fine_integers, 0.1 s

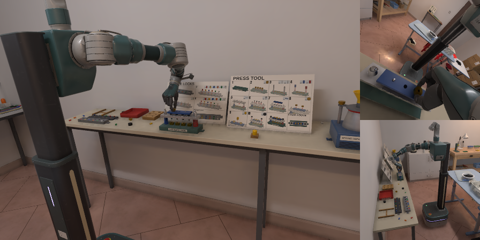R 539 -180 126, -1 -1 -100, -100 10 0, 8, tips 12 30 124, 17 63 125, 6 44 64, -10 42 57, -22 41 52. Base. Camera -548 -750 457, 85 42 -31, 42 -91 -8
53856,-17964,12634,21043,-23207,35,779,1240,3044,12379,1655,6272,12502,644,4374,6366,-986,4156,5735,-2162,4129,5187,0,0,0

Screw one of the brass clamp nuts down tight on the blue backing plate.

53825,-17927,12662,18084,-25635,106,0,2031,6242,10985,2176,3223,11066,644,4474,6266,-986,4256,5636,-2130,4147,5148,11,17,1
